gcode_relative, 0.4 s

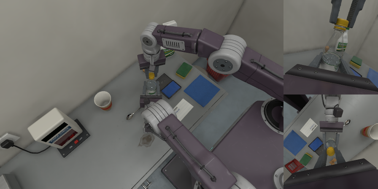R 561 -16 218, 0 0 -100, 50 87 0, 30. L 572 -28 97, 69 -69 -21, -71 -71 1, 58. Camera 241 301 942, 34 -26 -90, -68 -73 -4

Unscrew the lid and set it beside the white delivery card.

T1 G91 G1 X0.3 Y-0.7 Z0.4 A0.1 B0.1 C47.4 S20.4
T2 G91 G1 X0.0 Y0.0 Z0.0 A0.0 B0.0 C0.0 S47.7
